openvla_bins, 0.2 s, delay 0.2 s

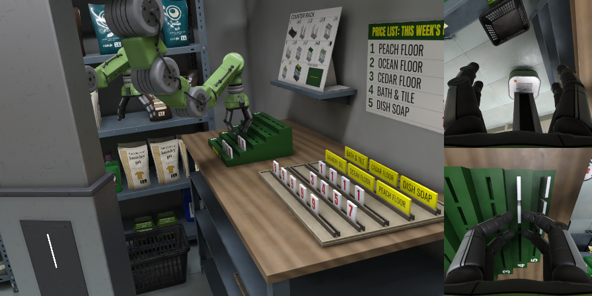R 67 -70 1455, 10 95 31, -96 17 -22, 16, tips 18 -16 146, 18 16 147, -18 14 146, -18 -14 146. L -378 -141 1631, 9 95 31, 98 -3 -20, 126, tips 18 74 147, 18 -74 147, -18 -74 147, -18 74 147. Base. Camera 503, -9 -95 -31

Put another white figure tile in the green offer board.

148 137 97 128 128 128 35 128 128 128 128 128 128 128 128 128 128 127 128 128 128 128 128 128 128 255 128 128 128 128 128 128 128 128 128 128 128 128 128 128 128
